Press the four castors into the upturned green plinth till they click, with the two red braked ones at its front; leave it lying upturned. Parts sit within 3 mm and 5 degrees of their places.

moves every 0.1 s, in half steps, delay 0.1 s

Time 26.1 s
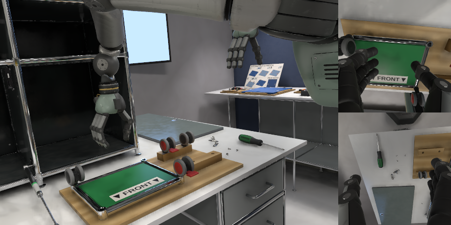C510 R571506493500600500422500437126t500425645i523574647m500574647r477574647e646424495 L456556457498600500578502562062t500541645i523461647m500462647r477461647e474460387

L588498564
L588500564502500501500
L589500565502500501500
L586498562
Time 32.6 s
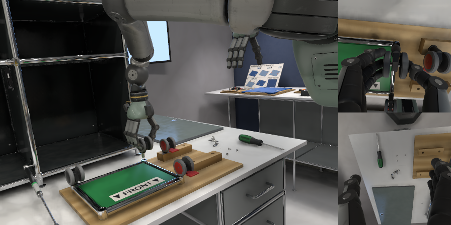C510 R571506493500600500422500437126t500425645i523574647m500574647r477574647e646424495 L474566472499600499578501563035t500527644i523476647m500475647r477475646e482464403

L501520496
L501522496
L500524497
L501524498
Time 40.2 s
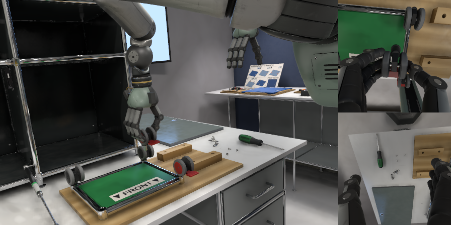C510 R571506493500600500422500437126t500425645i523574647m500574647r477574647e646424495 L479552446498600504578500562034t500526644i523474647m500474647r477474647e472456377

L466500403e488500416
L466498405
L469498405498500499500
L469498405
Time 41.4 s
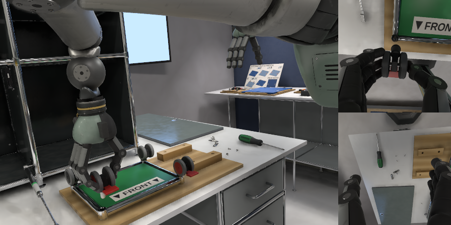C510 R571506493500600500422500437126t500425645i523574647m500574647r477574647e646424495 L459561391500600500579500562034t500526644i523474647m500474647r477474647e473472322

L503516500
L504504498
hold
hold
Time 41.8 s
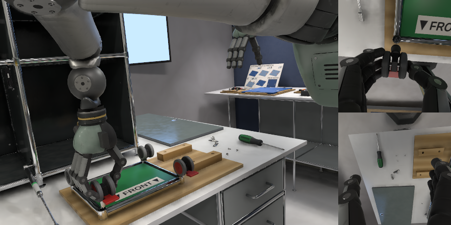C510 R571506493500600500422500437126t500425645i523574647m500574647r477574647e646424495 L459565391500600500579500562034t500526644i523474647m500474647r477474647e472472323

hold
hold
L505496504
L505496504
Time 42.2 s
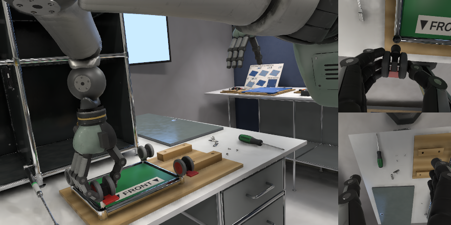C510 R571506493500600500422500437126t500425645i523574647m500574647r477574647e646424495 L459565391500600500579500562034t500526644i523474647m500474647r477474647e472472322

hold
hold
L501500506499498502500t500466484i500521493m500522492r500522492
L497502513496498505500
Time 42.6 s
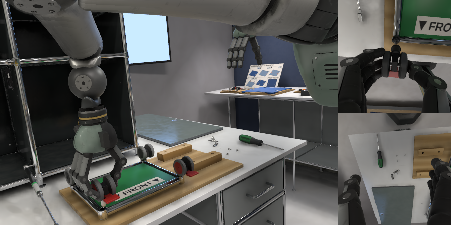C510 R571506493500600500422500437126t500425645i523574647m500574647r477574647e646424495 L459565391500600500578500562034t500526644i523474647m500474647r477474647e472472323

L496502515495500506500
L497504513496502505500
L499506507
L502508501500500503500
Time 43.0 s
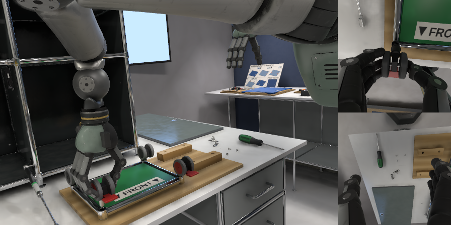C510 R571506493500600500422500437126t500425645i523574647m500574647r477574647e646424495 L457566395497600497579504562034t500526644i523474647m500474647r477475647e471470328

L501514498
L503520497
L503522500
L502522501
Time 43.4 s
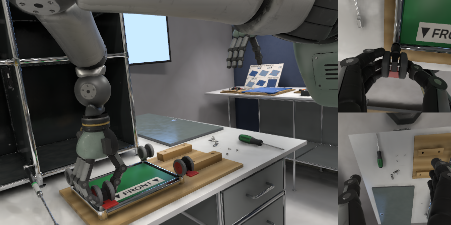C510 R571506493500600500422500437126t500425645i523574647m500574647r477574647e646424495 L457570394496600497578505562034t500526644i523474647m500474647r477475647e470471329

L503522500
L503520500e497514507
L503526500
L503532500t500465483i500520494m500521494r500520494
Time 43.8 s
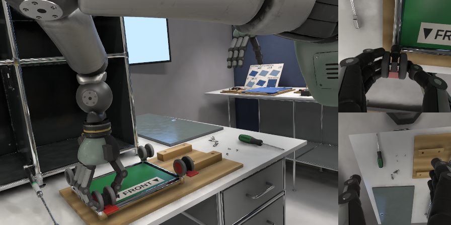C510 R572506493500600500422500437126t500425645i523574647m500574647r477574647e646424495 L457573394495600497578505562034t500526644i523474646m500474646r477474646e470472330

L501536498
L501540498
L500540497
hold
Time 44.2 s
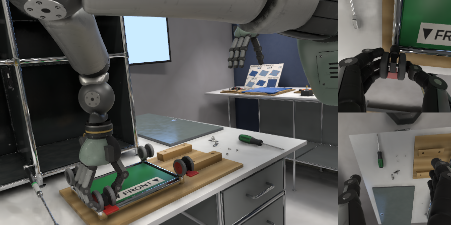C510 R572506493500600500422500437126t500425645i523574647m500574647r477574647e645424495 L458574395494600497578506562034t500524643i523472646m500472646r477472646e469473331

hold
L498526496
L498512496
L500500497
L500490497
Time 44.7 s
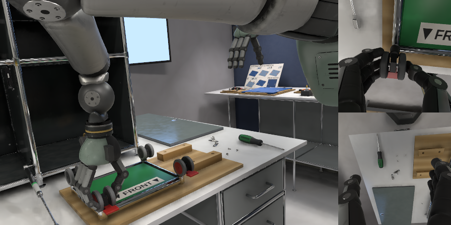C510 R572506493500600500422500437126t500425645i523574647m500574647r477574647e645424495 L457574395495600497578506562034t500524643i523472646m500472646r477473646e469473331

L501486498
L503482500
hold
hold
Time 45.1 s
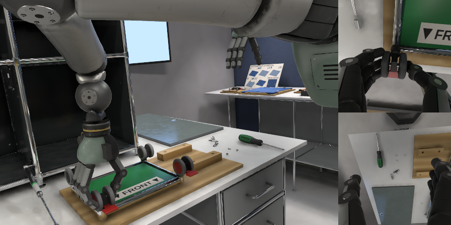C510 R571506493500600500422500437126t500425645i523574647m500574647r477574647e646424495 L457572395496600497578505562035t500526644i523474647m500474647r477474647e470473330

hold
hold
L501500498t500473489i500515496m500516496r500515496
L503506497t500490497i500505499m500506499r500505499
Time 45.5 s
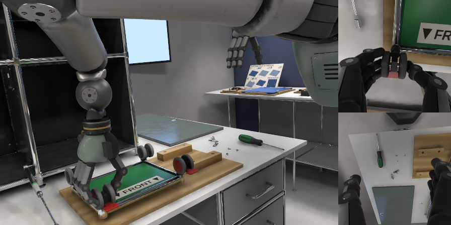C510 R571506493500600500422500437126t500425645i523574647m500574647r477574647e646424495 L457572395496600497578505562035t500526644i523474647m500474647r477474647e470473330

L504502498t500501500i500499500m500499500r500499500
hold
Li500499500m500499500
Lt500500499i500499500r500499500
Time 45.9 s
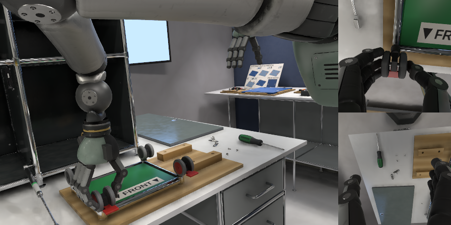C510 R571506493500600500422500437126t500425645i523574647m500574647r477574647e646424495 L457573394496600497578505562039t500528644i523472647m500472647r477472647e470473330

Lt500502500i500497500m500497500r500497500
Lt500507500i500493499m500493499r500493499
L503488500t500512500i500491499m500490499r500491499
L503472500t500511501i500492500r500492500
L503452500i500495500m500495500
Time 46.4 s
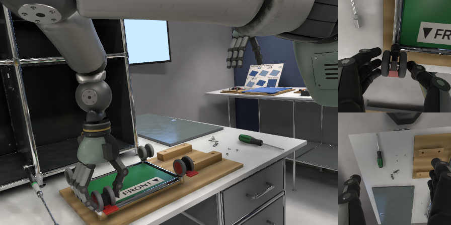C510 R571506493500600500422500437126t500425645i523574647m500574647r477574647e646424495 L457572394496600497578505562050t500533644i523466647m500466647r477466646e470473329

L504430498
L503418500
L504418501e506460502
L504426498e509444505
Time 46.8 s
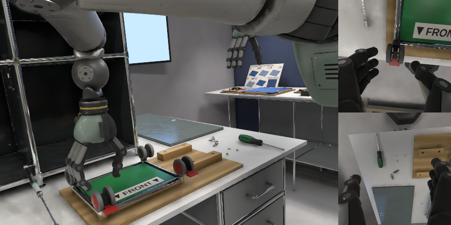C510 R571506493500600500422500437126t500425645i523574647m500574647r477574647e646424495 L457558395495600498578505562062t500540645i523461647m500461647r477462647e471470327

L503438500e510444503
L503462500e506464508
hold
L503496497
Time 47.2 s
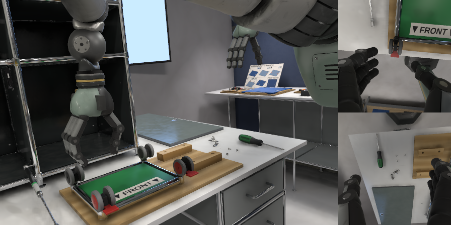C510 R571506493500600500422500437126t500425645i523574647m500574647r477574647e646424495 L457546395495600498578505562062t500541645i523461647m500461647r477461647e473460326

hold
L503498500
hold
hold
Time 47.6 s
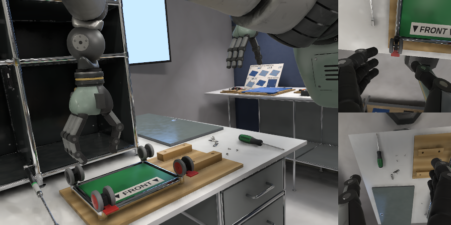C510 R571506493500600500422500437126t500425645i523574647m500574647r477574647e646424495 L457545394496600497578505562062t500541645i523461647m500461647r477461647e473460326

hold
hold
hold
hold
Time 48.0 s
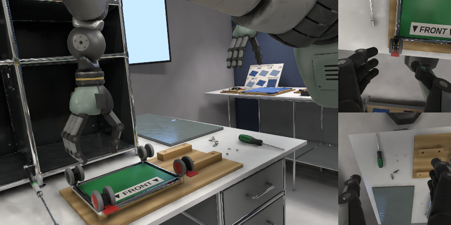C510 R571506493500600500422500437126t500425645i523574647m500574647r477574647e646424495 L457545394496600497578505562062t500541645i523461647m500461647r477461647e473460326

hold
hold
hold
hold
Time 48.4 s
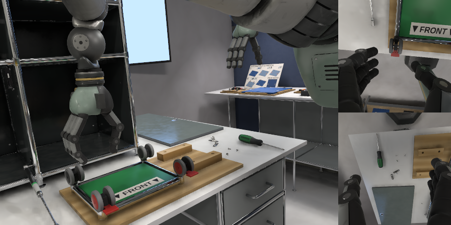C510 R571506493500600500422500437126t500425645i523574647m500574647r477574647e646424495 L457545394496600497578505562062t500541645i523461647m500461647r477461647e473460326

done
